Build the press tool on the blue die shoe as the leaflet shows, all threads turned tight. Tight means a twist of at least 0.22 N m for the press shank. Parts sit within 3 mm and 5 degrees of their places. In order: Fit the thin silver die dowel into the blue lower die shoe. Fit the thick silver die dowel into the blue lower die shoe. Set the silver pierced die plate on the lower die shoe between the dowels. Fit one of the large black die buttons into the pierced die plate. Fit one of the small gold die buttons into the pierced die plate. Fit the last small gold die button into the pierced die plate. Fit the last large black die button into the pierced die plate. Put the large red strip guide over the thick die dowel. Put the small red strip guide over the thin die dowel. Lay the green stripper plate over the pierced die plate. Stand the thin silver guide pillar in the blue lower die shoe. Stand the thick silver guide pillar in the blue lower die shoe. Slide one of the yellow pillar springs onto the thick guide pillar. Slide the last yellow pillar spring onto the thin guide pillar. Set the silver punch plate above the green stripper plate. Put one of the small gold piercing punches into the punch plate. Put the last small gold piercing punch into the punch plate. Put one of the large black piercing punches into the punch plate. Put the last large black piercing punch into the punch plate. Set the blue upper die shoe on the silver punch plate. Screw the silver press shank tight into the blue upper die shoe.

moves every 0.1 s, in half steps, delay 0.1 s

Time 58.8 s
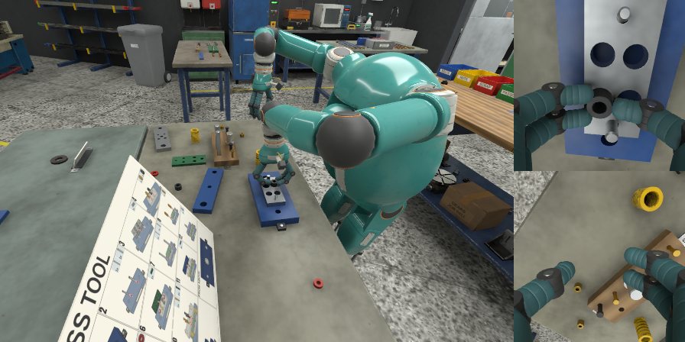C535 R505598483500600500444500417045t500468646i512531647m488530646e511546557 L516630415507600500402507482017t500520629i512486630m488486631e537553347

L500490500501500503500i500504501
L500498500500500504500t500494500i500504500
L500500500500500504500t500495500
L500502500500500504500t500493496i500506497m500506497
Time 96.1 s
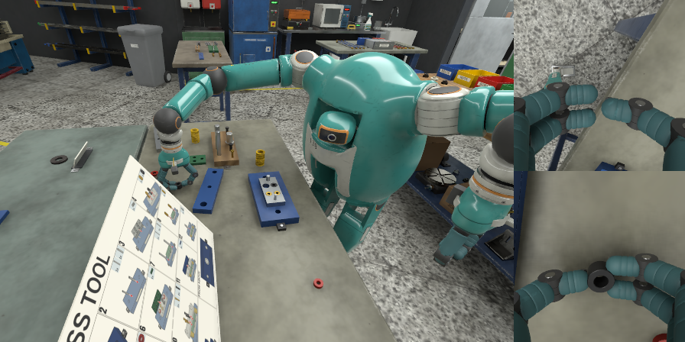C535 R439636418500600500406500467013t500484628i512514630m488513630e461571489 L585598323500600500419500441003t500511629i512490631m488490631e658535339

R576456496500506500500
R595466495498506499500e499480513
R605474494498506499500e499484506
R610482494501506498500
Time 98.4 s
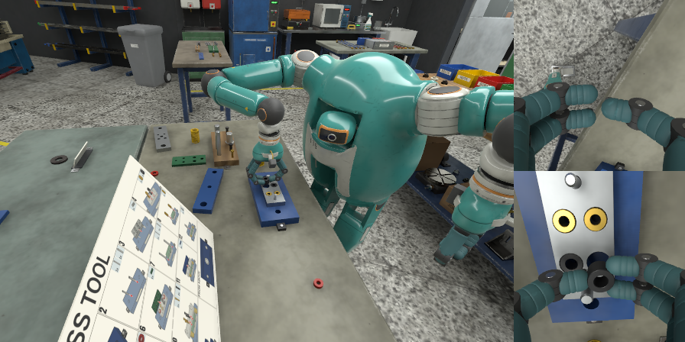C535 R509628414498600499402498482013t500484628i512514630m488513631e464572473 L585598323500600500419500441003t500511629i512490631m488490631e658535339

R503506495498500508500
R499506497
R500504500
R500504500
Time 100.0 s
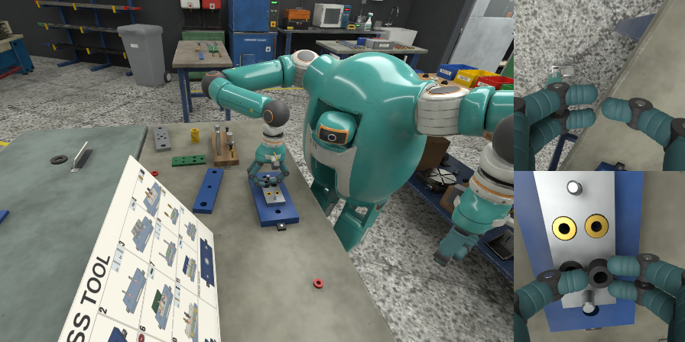C535 R509628413494600497402493482016t500482629i512515630m488515631e465571472 L585598323500600500419500441003t500511629i512490631m488490631e658535339

R500488500501500498500t500514494i500490496m500489495
R497496501502500497500t500521487i500483491m500483490
R497502501503500495500t500503502i500497501m500498501
R497502501502500492500t500498503i500500502m500500502
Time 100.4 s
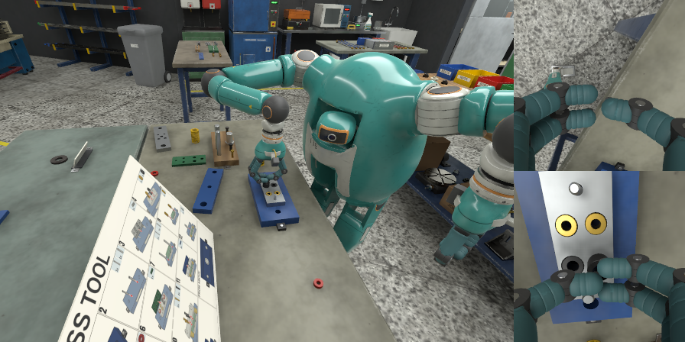C535 R509627413496600499402496481000t500496623i512505626m488504625e465571472 L585598323500600500419500441003t500511629i512490631m488490631e658535339

R499502502501500494500t500504500i500496500m500495500
R499502502502500497500t500496503i500503502m500503502
R500506500502500497500
R500510500m500505503
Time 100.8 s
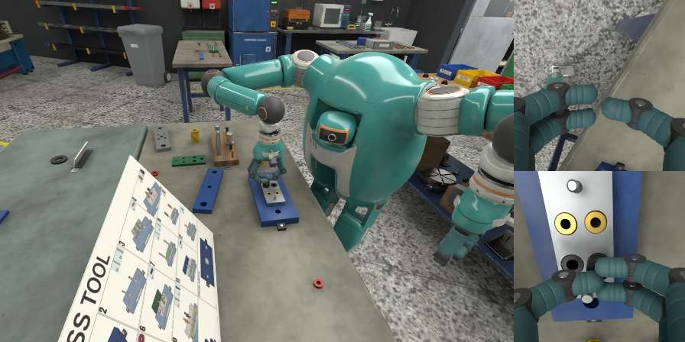C535 R509627413500600500402500481000t500492628i512507629m488507629e464572473 L585598323500600500419500441003t500511629i512490631m488490631e658535339

R499514502
R499516502i500502501
R499518502i500502502m500502501
R499520502t500498502
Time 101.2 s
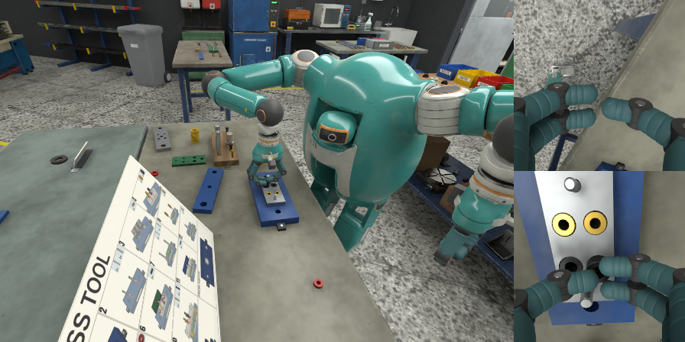C535 R509629414500600500402500481001t500490628i512508629m488508629e464573474 L585598323500600500419500441003t500511629i512490631m488490631e658535339

R499522502t500498503
R501524503i500503503m500503502
R501524503
R498524503t500497504i500503504m500503503
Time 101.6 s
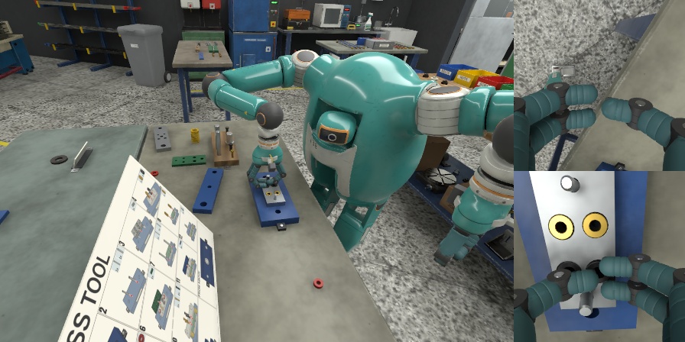C535 R509631413500600499402500481001t500491628i512508629m488508629e465574474 L585598323500600500419500441003t500511629i512490631m488490631e658535339

R498524503i500503504m500503503
R498528503i500504504
R498530503t500496504m500504504
Rt500496505i500504505
Ri500505505m500504505
Rt500498502i500502502m500502502
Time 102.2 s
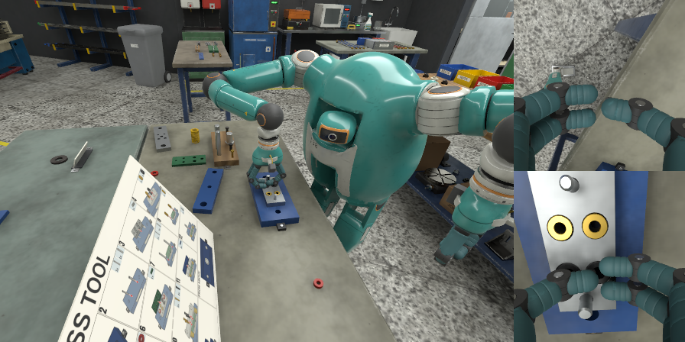C535 R509632413500600499402500481001t500490628i512508629m488508629e465574474 L585598323501600500419500441003t500511629i512490631m488490631e658535339

R501526503t500501500i500499501m500500501
R500512500t500503499i500497500m500498500
R500494500t500504499
R500474500t500498501i500503502m500503502
R492456502t500488503i500512502m500512502
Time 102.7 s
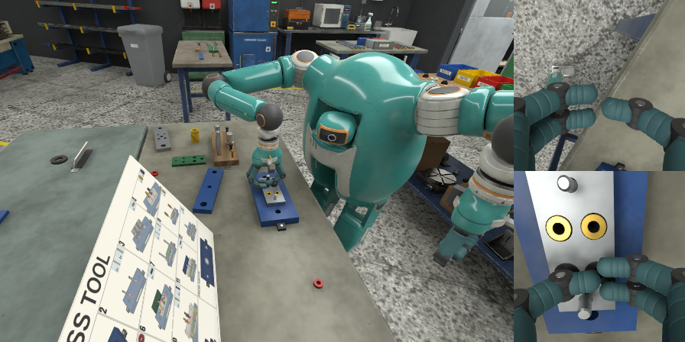C535 R509631413500600500402500481000t500493626i512506629m488507628e464573473 L585598323501600500419501441003t500511629i512490631m488490631e658535339

R474460506t500482503i500518502m500517502
R454474512t500484502i500515501m500515501
R427486518
R409496521t500496500m500504500
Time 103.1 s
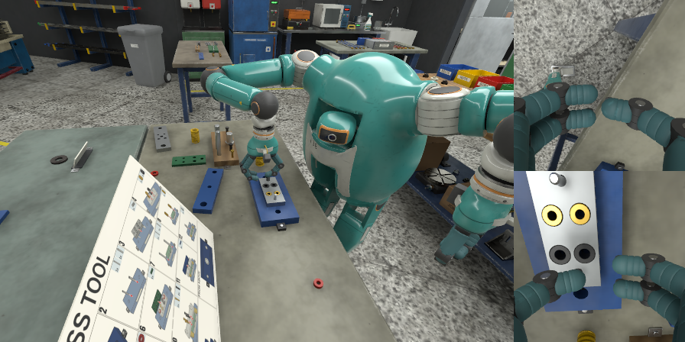C535 R501623415500600500402500481030t500476629i512522631m488523630e462568481 L585597323500600500419500441003t500511629i512490631m488490631e658535339

R403504525
R400508525i500501500e496486560
R400508525
R400508525
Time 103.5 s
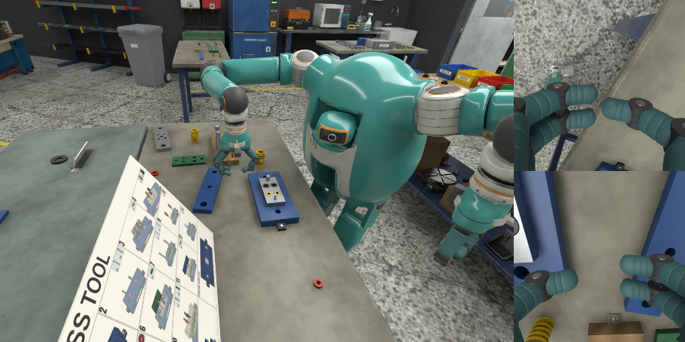C535 R480623420500600500402500481035t500473629i512525631m488525630e461566494 L585597323500600500419500441003t500511629i512490631m488490631e658535339

R400510525
R398508524
R398508524
R401508524
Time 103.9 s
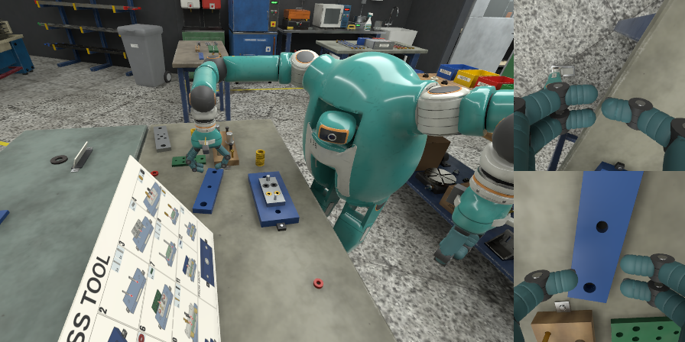C535 R457625426501600500402501481035t500474629i512525631m488525630e461566501 L585597323500600500419500441003t500511629i512490631m488490631e658535339

R400508525
R400508525
R401508524
R401508524
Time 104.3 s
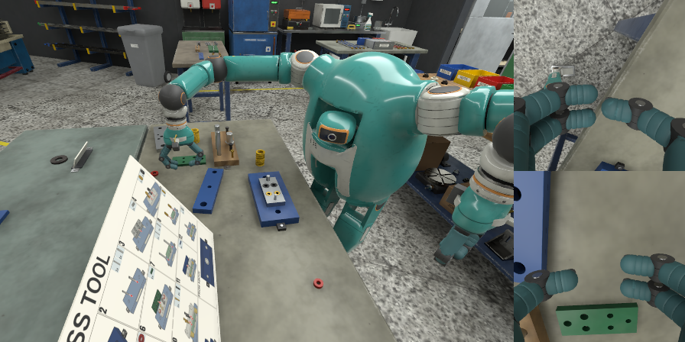C535 R435626431501600499402501482035t500474629i512525631m488525630e461566501 L585597323500600500419500441003t500511629i512490631m488490631e658535339

R405510524
R414512522
R435516516
R463520509
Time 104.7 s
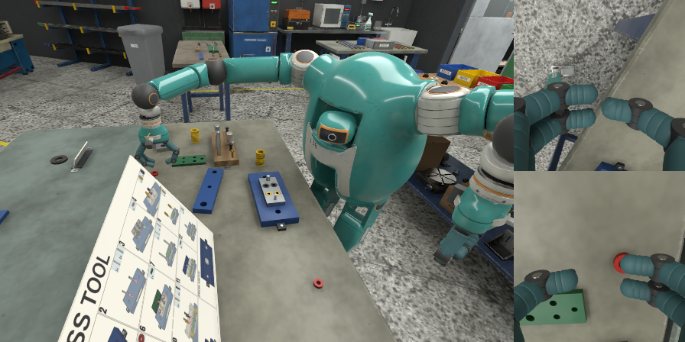C535 R416628436501600499402501482035t500474629i512525631m488525630e461568494 L585597323500600500419500441003t500511629i512490631m488490631e658535339

R484514504
R495506501502500501500
hold
hold
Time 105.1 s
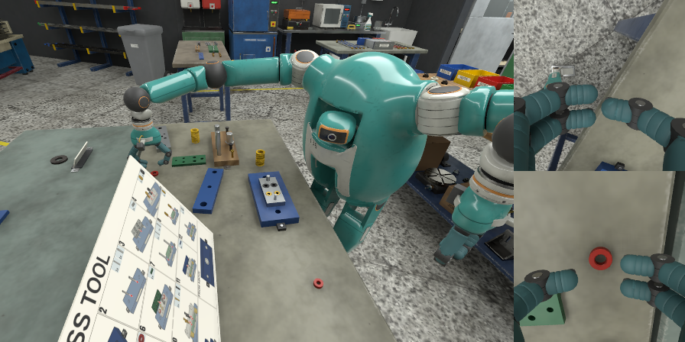C535 R412631436500600500402500481035t500474629i512525631m488525630e461569493 L585597323500600500419500441003t500511629i512490631m488490631e658535339

hold
R498512503
R497528505
R498540503e500512500
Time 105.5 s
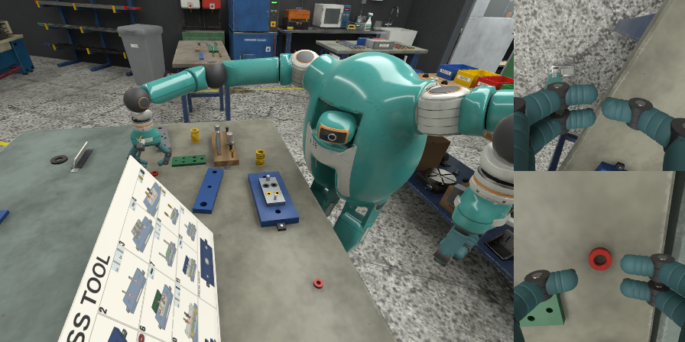C535 R412632437500600500402500481035t500474629i512525631m488525630e461570493 L585598323500600500419500441003t500511629i512490631m488490631e658535339

R499542502t500505500i500496500m500496500e501512498
R499532502t500512500i500488500m500488500
R500522500t500501500i500499500m500499500
Rt500501499i500499499m500499499
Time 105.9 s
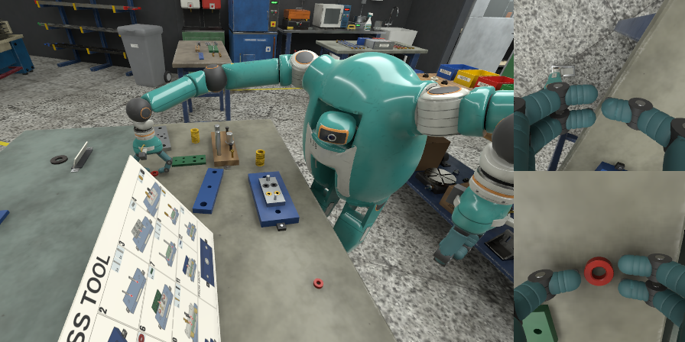C535 R412640437500600500402500481022t500480629i512519631m488519631e461573492 L585597323500600500419500441003t500511629i512490631m488490631e658535339

Rt500502498i500499499m500499499
R500504500
hold
Rt500502500i500498500m500498500
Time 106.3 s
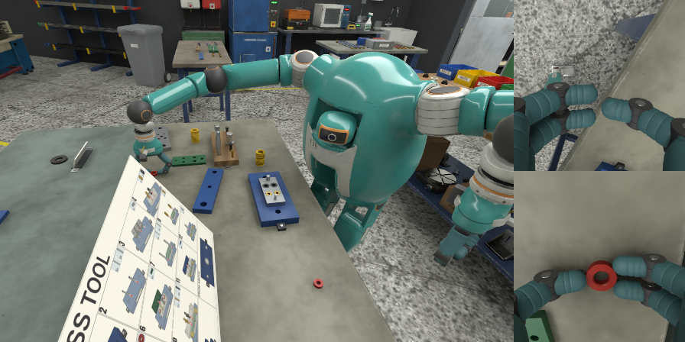C535 R411641437500600500402500481020t500482628i512518629m488518629e461573492 L585598323500600500419500441003t500511629i512490631m488490631e658535339

Rt500502500i500498500m500498500
hold
Ri500498500m500498500
R502500501
R502486501t500502500
R500466500i500497500m500498500
R498442499t500503499m500497499
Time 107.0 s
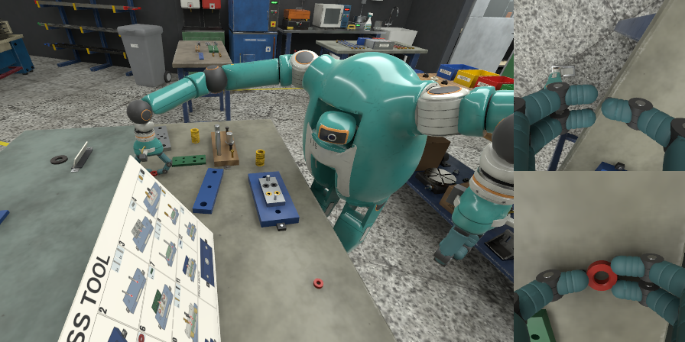C535 R412639437500600500402500481018t500483629i512517630m488517630e461571493 L585598323500600500419500441003t500511629i512490631m488490631e658535339

R500434500
R500444500i500497499
R500464500
R500484500t500503499
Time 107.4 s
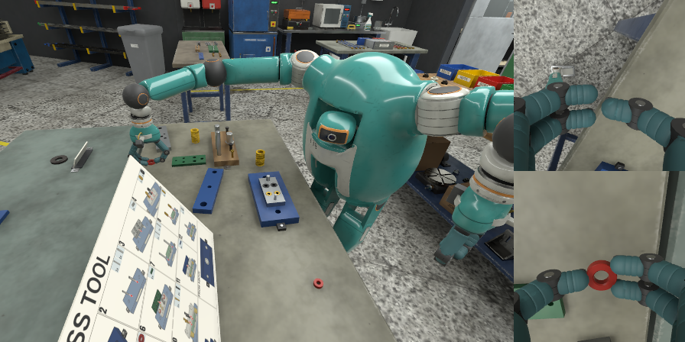C535 R412627437500600500402500481017t500483629i512517630m488517630e461566494 L585598323500600500419500441003t500511629i512490631m488490631e658535339

hold
R500500500
hold
hold
B496495500
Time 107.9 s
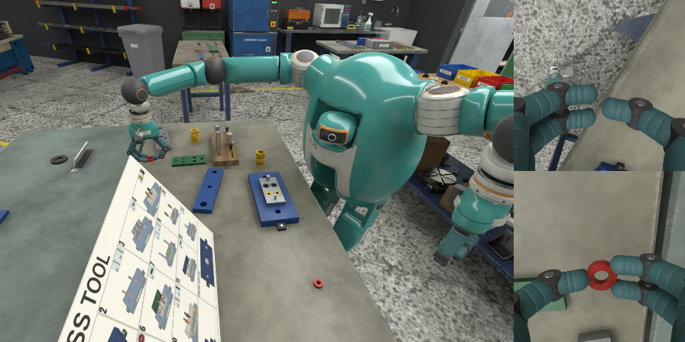C535 R412625437500600500402500481017t500483629i512517630m488517630e461566493 L585598323500600500419500441003t500511629i512490631m488490631e658535339

B488487501
B481479502
B476474502
B474471502
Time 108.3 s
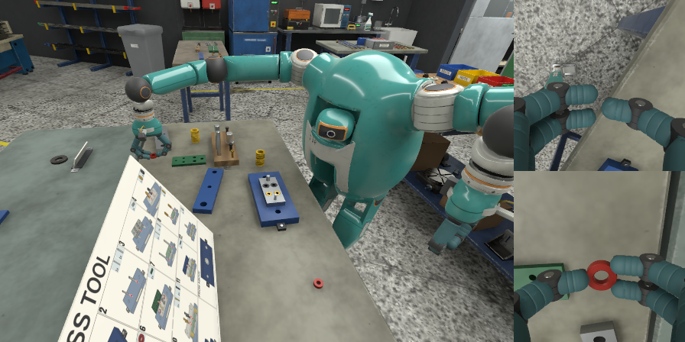C535 R413625447500600500402500481017t500483629i512517630m488517630e461566504 L586597334500600500419500441003t500511629i512490631m488490631e660535350

B476473502
B481478501
B488486501
hold
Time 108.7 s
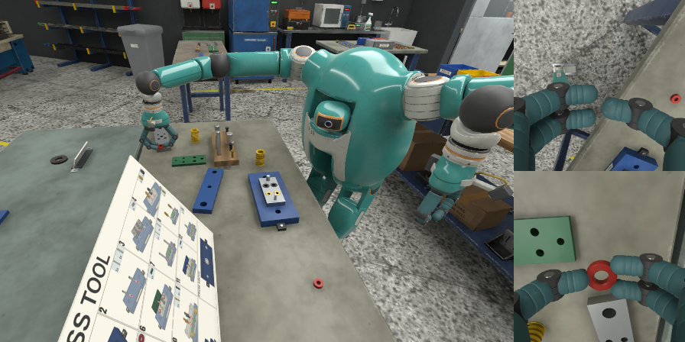C535 R414625460500600500402500481017t500483629i512517630m488517630e462566516 L588597348500600500419500441003t500511629i512490631m488490631e661535364

hold
R501498494 B500500500
R506484497
R516472500
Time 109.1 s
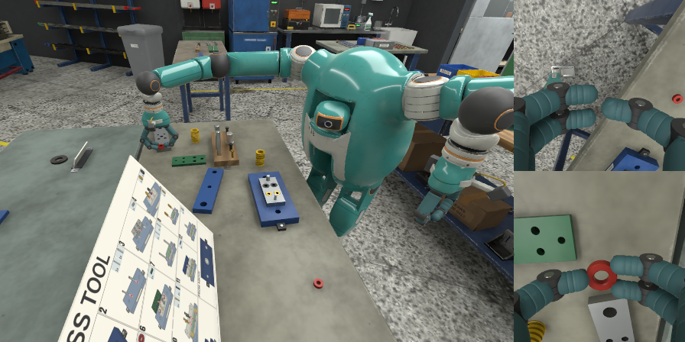C535 R414624459500600500402500480017t500483629i512517630m488517630e462565517 L588598347500600500419501441003t500511629i512490631m488490631e661535364

R540474486
R567486467
R586496459
R596498461
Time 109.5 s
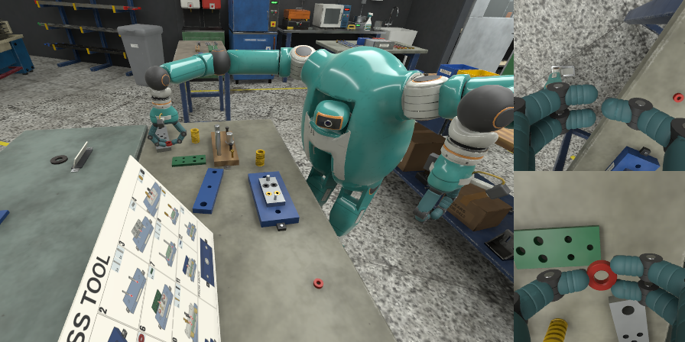C535 R428620454500600500402500480017t500483629i512517630m488517630e462564520 L588598347500600500419500441003t500511629i512490631m488490631e661535364

R599498460
R600500458e501498491
R599500456e500498484
R599500456e501502475
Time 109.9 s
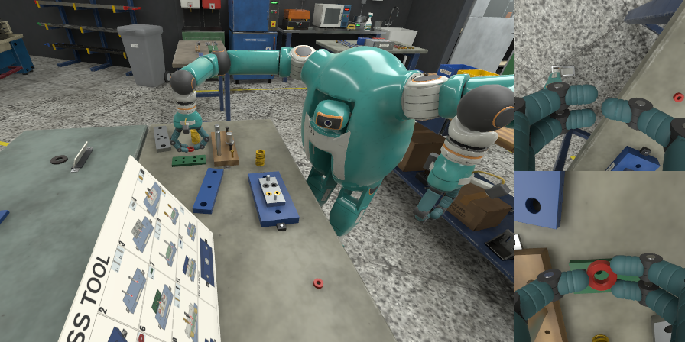C535 R449620445500600500402500481017t500483629i512517630m488517630e462564518 L588598347500600500419500441003t500511629i512490631m488490631e661535364

R600502458
R599498460
R600500458
R599500456
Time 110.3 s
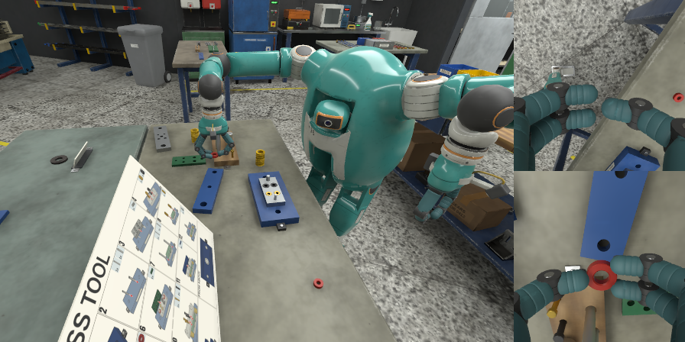C535 R472620436500600500402500480017t500483629i512517630m488517630e463566510 L588598347500600500419500441003t500511629i512490631m488490631e661535364

R598500457
R600500458
R600500458e517502431
R597500459
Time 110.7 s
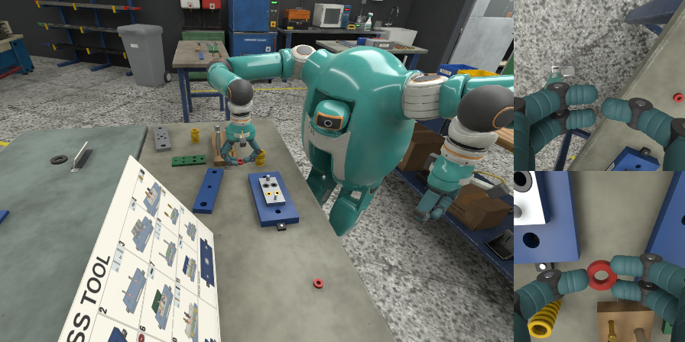C535 R494621427500600500402500480017t500483629i512517630m488517630e466567496 L588598347501600500419500441003t500511629i512490631m488490631e661535364

R585502464
R571508469
R546518480
R527524490
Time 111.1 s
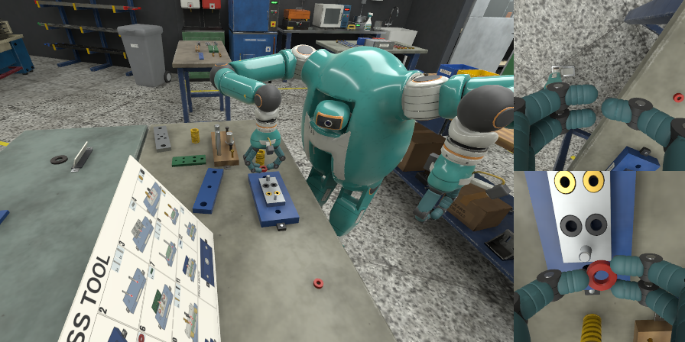C535 R509623421500600501402500480017t500483629i512517630m488517630e471569484 L588598347500600500419500441003t500511629i512490631m488490631e661535364

R512516495
hold
hold
Ri500496498m500498500
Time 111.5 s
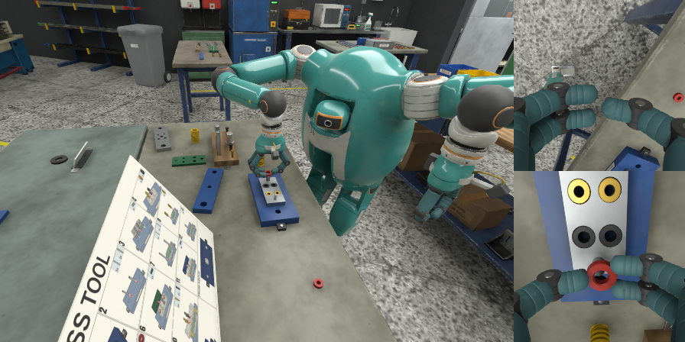C535 R511625420500600501402500480017t500483629i512517630m488517630e471571483 L588598347500600500419500441003t500511629i512490631m488490631e661535364

hold
hold
R501502503496500502500
R501506505493500505500
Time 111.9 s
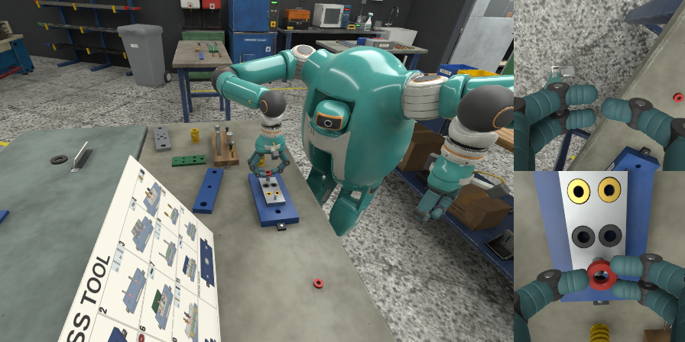C535 R511625420500600499402500480017t500483629i512517630m488517631e471571484 L588598347500600500419500441003t500511629i512490631m488490631e661535364

R501506505494500503500
R502506504
R502506501
R501506498
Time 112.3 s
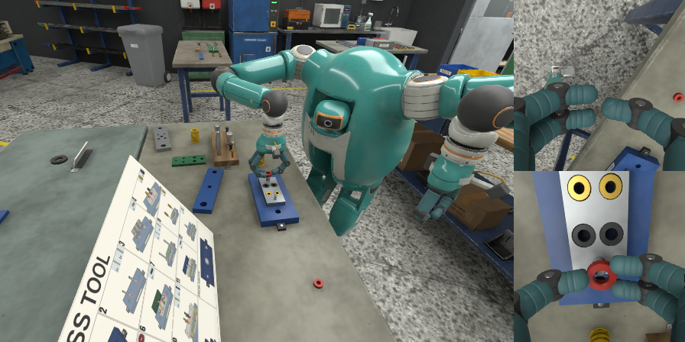C535 R511626421498600497402498481017t500483629i512517630m488517631e471572485 L588598347500600500419500441003t500511629i512490631m488490631e661535364

R501506498
R500506500
R500506500
R500508500
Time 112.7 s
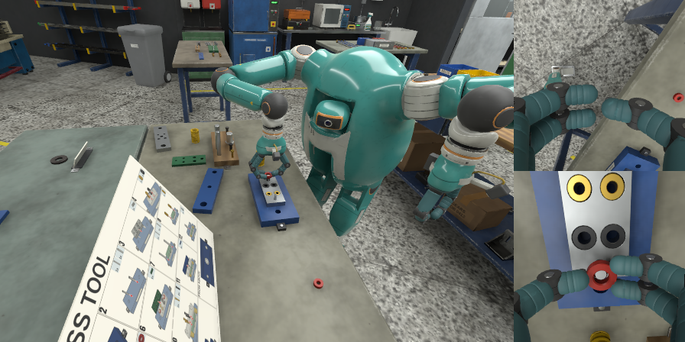C535 R511627421498600497402498480017t500483629i512517630m488517631e471572485 L588598347500600500419500441003t500511629i512490631m488490631e661535364

R500512500
R500512500
R500510500
R500508500
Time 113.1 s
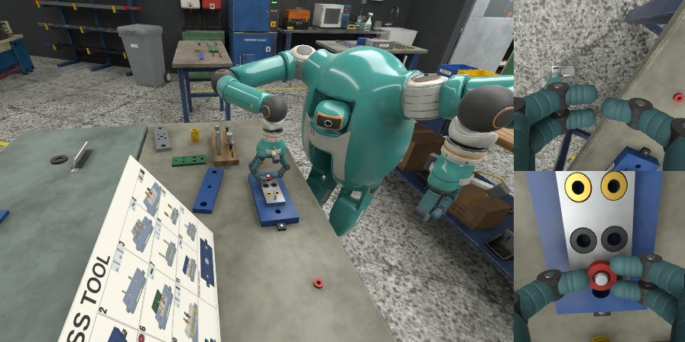C535 R511630421498600497402498480017t500483629i512517630m488517631e471574485 L588598347500600500419500441003t500511629i512490631m488490631e661535364

R500508500
hold
R499502502
hold
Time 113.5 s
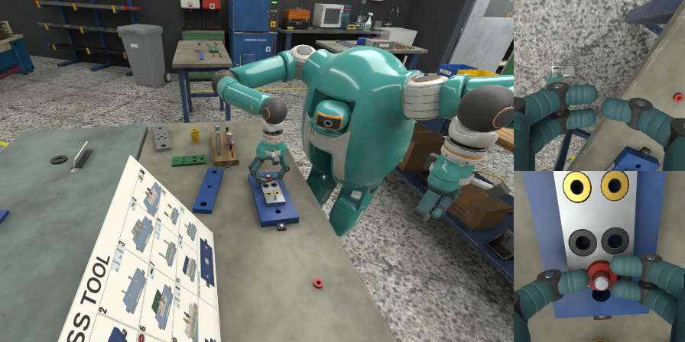C535 R511631421498600497402498480017t500483629i512517630m488517631e471574485 L588598347500600500419500441003t500511629i512490631m488490631e661535364

R500502500
hold
hold
Rt500501499i500498499 L494492499500502500500t500509500i500491500m500492500
R500500500t500501500i500499500m500499500 L483488497t500514500i500487500m500487500
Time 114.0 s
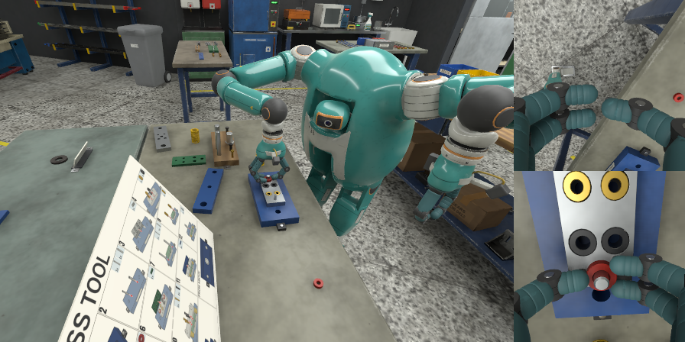C535 R511631421498600497402498480017t500483629i512516630m488517631e471574485 L588597347500600500419500441004t500511629i512490631m488490631e661535364

Rt500499500i500502500m500502500 L466504494500506500500t500512500
Rt500497500i500503500m500503500 L452524491500510500500i500493500
Rt500496500i500505500m500505500 L436540486500512500500
R499496502t500492501i500507500m500507500 L426550485500514500500
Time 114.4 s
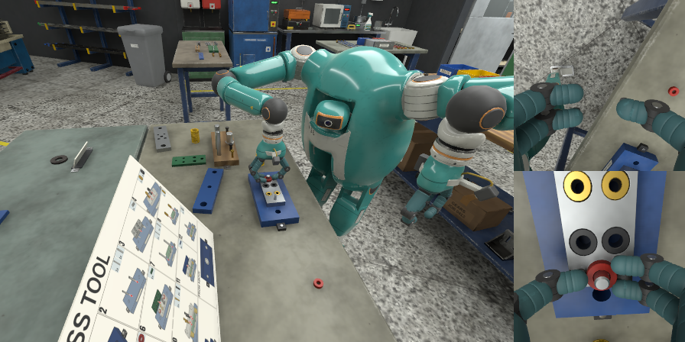C535 R511631421498600497402498480021t500481629i512519630m488519630e471574485 L580600346500600500416500445029t500524629i512478631m488478631e652537357

R495482504t500494500 L421554485500516500500
R491464511t500496500 L421554485499514502500
R479454529 L420554486499514502500
R463454548 L422554487499516502500
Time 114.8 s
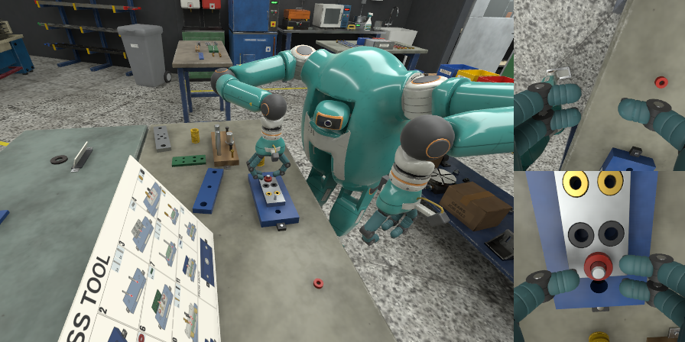C535 R510626423498600496402498480033t500474629i512525630m488525631e469571488 L562612342500600500411501455030t500524629i512477631m488477631e634543349

R451454564e472464572 L420554486499516502500e419528481
R447454571503500499500 L421554485499514502500
R445452572504500498500 L426552485499514502500
R445452572 L435550488499514502500
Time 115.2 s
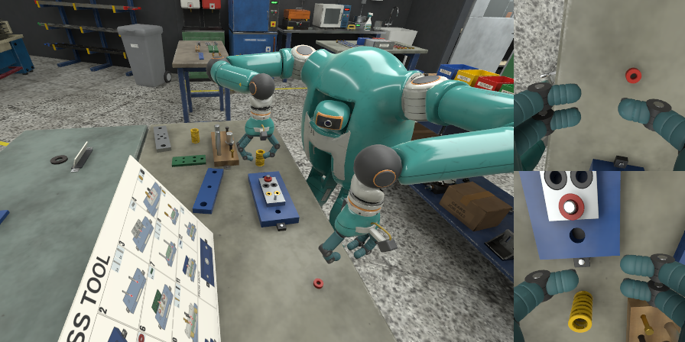C535 R499615437498600497402498480034t500474629i512525630m488525631e463563506 L545624339500600500406500466030t500524629i512477631m488477631e617550345

R446452573503500499500 L454540492
R446454573504500500500 L472530496500504500500
R447456571 L488516497
R450458566503500499500
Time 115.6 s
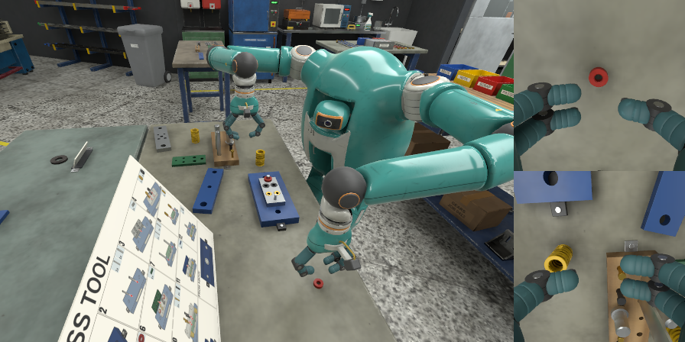C535 R487605453499600499402499480034t500474629i512525630m488525631e462557525 L536632338500600501404501471030t500524629i512477631m488477631e609555345

R461470551
R473482535503500499500
R486494517
R495498504
